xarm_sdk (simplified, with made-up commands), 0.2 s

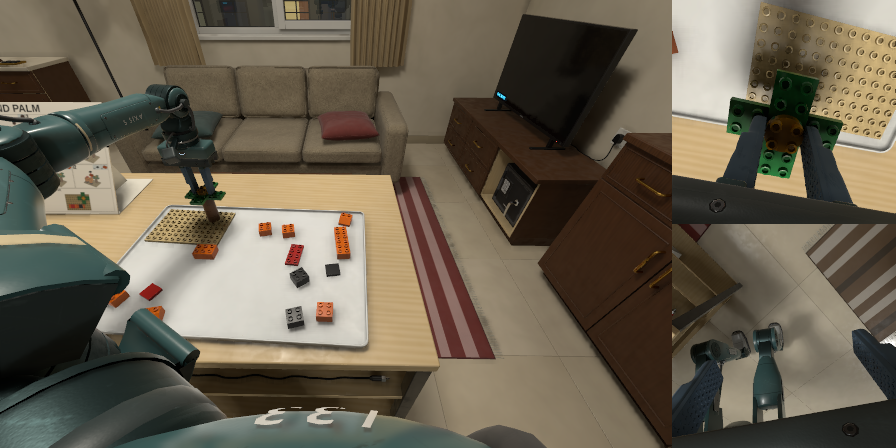R 391 -280 273, 0 0 -100, 0 -100 0, 110. L 422 629 112, 1 0 -100, -44 90 -1, 30. Base. Head 31 41. Camera 101 42 493, 65 39 -66, 51 -86 0
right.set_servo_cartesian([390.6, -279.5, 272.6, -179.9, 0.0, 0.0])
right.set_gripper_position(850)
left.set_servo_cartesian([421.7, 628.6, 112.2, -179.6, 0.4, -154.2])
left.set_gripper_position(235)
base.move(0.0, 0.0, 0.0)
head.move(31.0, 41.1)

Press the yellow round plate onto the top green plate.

right.set_servo_cartesian([391.4, -278.6, 273.5, -180.0, 0.0, 0.0])
left.set_servo_cartesian([421.7, 628.6, 111.1, -179.5, 0.2, -154.2])
left.set_gripper_position(351)
base.move(-0.1, 0.0, 0.0)
head.move(30.9, 41.1)
